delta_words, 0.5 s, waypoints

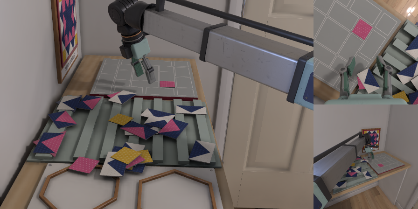R -21 439 1111, 27 94 20, 58 0 -81, 58. Base. Camera 510, 2 44 90, 100 -4 0

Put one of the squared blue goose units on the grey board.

R left 59 down 14 near 47 ccw 25 B500500500
